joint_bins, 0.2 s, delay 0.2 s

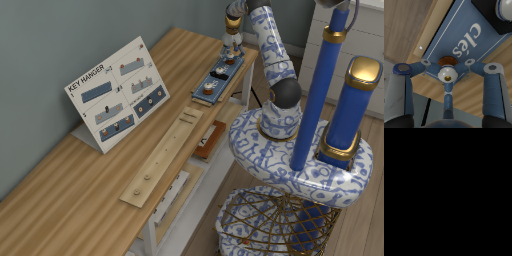R joints 45 53 -6 77 6 50 -58, 432 -423 40, 0 -1 -100, 99 11 0, 30, tips 0 -23 131, 20 10 131, -19 12 131. Torso joints 533. Base. Camera -153 1157 1265, 31 -63 -71, -89 -45 1

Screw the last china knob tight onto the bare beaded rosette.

117 130 110 128 147 130 201 27 128 128 128 128 128 128 128 128 128 128 128 128 128
